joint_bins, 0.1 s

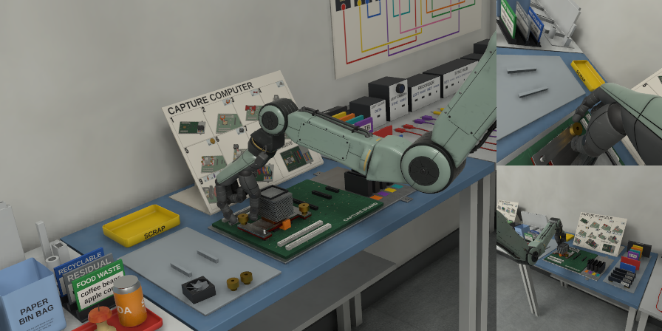R joints -15 27 80 5 -73 -12, 709 208 854, -4 -5 -100, 89 44 -5, 13, tips 12 33 149, 30 77 150, 8 54 84, -14 50 75. Torso joints 658. Base. Camera -389 1007 1493, 74 -56 -36, -63 -76 -11

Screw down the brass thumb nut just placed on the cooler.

128 128 128 128 128 128 4 128 130 128 128 126 128 128 128 128 128 128 128 128 128 128 128
